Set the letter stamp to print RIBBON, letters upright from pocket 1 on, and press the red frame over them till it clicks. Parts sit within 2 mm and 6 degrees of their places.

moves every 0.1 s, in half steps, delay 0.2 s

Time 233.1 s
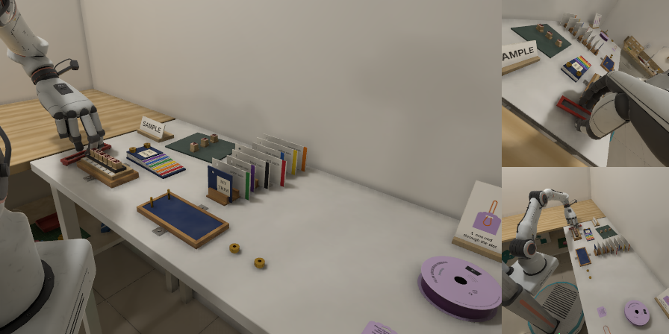C526 R388604485504600497584495446042t521535677i534598678m509597678r486557593l470555583e389506409

R501506499
R501510499
Rm501500501
hold
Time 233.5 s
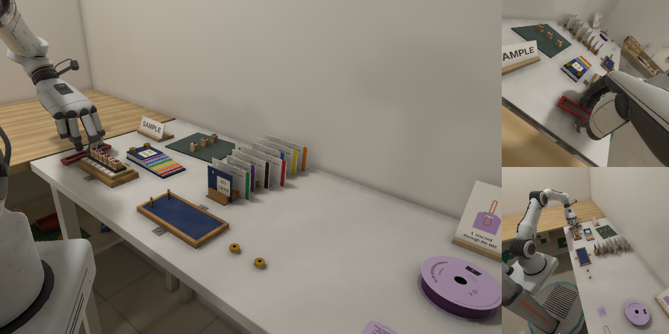C526 R388604485504600497584495446041t521535676i534597678m509597677r486557594l470555585e389507410

hold
hold
Rm500504502
hold
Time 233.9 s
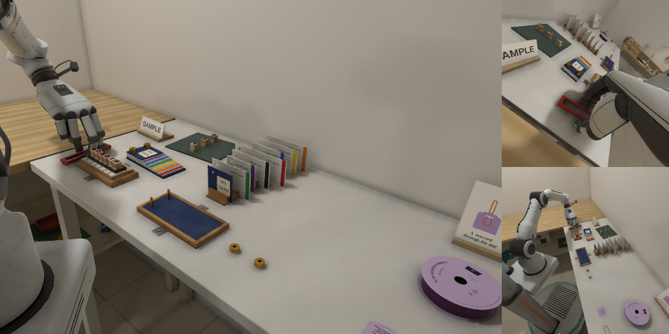C526 R388605485504600496584494446039t521535676i534597678m509594677r486557594l470555585e389507410

Rm499505502
Rt500499500i500499500m499502501
Rt500505500i500494500m500496500
R503500497t500511500i500495500m500495500
R503498497i500495500m500495500
